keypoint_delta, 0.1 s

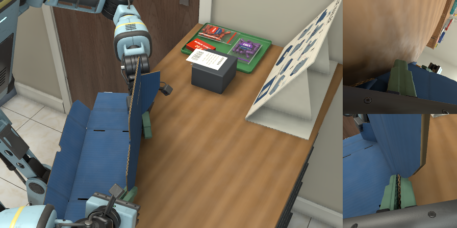R -100 861 657, 32 37 87, 94 1 -35, 6. L -68 881 871, 17 50 -85, 19 -86 -47, 0. Base. Camera 923, 0 68 73, 100 0 0

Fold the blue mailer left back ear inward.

R499501501510500497500500500 L501499537489504499493504501 B500500500
